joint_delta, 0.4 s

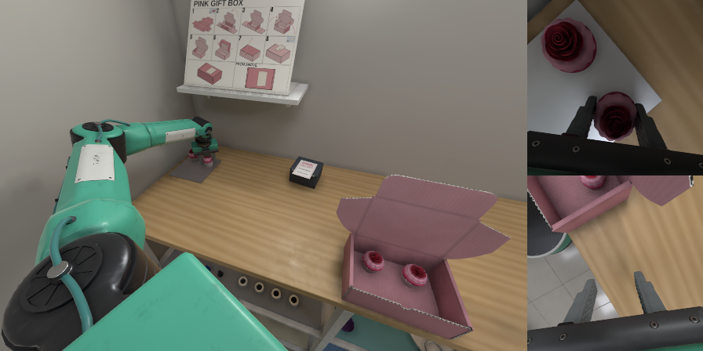R joints 84 57 -76 104 94 -92 -44, 579 -289 163, 2 15 -99, 100 2 2, 51. L joints 94 76 -113 65 -93 64 -129, 562 776 30, 13 22 -97, 86 -51 0, 49. Torso joints 631. Base. Head 39 38. Camera 121 56 574, 60 50 -62, 63 -77 0

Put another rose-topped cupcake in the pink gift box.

R500500500501500500500500 L509510502522487507514499 B500500500 E499500
